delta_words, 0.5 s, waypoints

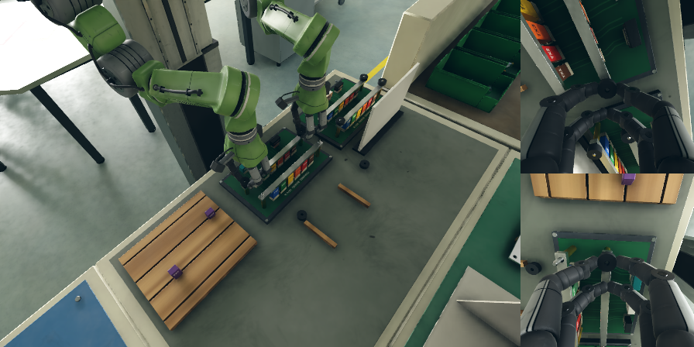R -65 560 382, 0 100 0, -77 0 64, 18, tips 18 -17 146, 18 17 146, -18 6 142, -18 -6 142. L 89 560 530, 0 100 0, -38 0 92, 17, tips 18 16 146, 18 -17 146, -18 -6 142, -18 6 142. Base. Camera 1492, -6 82 57, 100 7 0

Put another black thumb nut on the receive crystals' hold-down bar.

R right 4 near 20 cw 64 close 14t500515494i500479491m500491496r500509496 L left 4 down 2 near 20 cw 67 close 15t500486495i500521492m500508497r500492497 B500500500
